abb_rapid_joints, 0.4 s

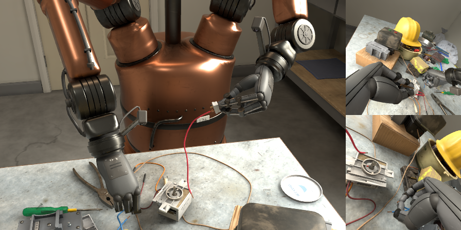R joints 16 51 11 86 -35 15 2, 611 -192 33, -8 5 -100, 96 26 -7, 0, tips 14 33 90, 16 44 92, 5 38 52, -8 36 47. L joints -25 38 -31 115 108 46 -60, 520 4 181, -5 -91 -40, -97 -6 24, 0, tips 13 -33 104, 20 -42 106, 6 -42 105, -8 -36 48. Torso joints 13. Camera 1094 -199 519, -85 15 -51, 18 98 0
T_ROB_R: MoveAbsJ [15.5,50.6,10.6,85.8,-35.0,14.8,1.7], vmax, fine, tool0;
T_ROB_R: g_MoveTo 0.0;
T_ROB_R: Set_thumb [14.5,32.9,90.3];
T_ROB_R: Set_index [15.8,44.1,91.9];
T_ROB_R: Set_middle [5.4,37.6,52.4];
T_ROB_R: Set_ring [-8.3,35.7,46.6];
T_ROB_L: MoveAbsJ [-25.2,38.2,-31.1,115.1,107.7,45.9,-60.4], vmax, fine, tool0;
T_ROB_L: g_MoveTo 0.0;
T_ROB_L: Set_thumb [13.2,-33.4,104.4];
T_ROB_L: Set_index [20.5,-42.4,105.6];
T_ROB_L: Set_middle [5.6,-42.4,104.8];
T_ROB_L: Set_ring [-8.4,-35.8,47.6];
Set_torso [13.3];

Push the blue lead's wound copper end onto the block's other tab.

T_ROB_R: MoveAbsJ [16.1,48.0,12.4,86.4,-33.9,17.2,1.3], vmax, fine, tool0;
T_ROB_R: Set_thumb [15.0,39.0,87.0];
T_ROB_R: Set_index [16.7,38.8,88.9];
T_ROB_R: Set_middle [5.4,37.6,52.3];
T_ROB_R: Set_ring [-8.2,35.8,46.5];
T_ROB_L: Set_thumb [13.7,-40.2,102.6];
T_ROB_L: Set_index [20.1,-41.3,104.5];
T_ROB_L: Set_middle [4.8,-38.7,102.6];
T_ROB_L: Set_ring [-8.3,-35.8,47.7];
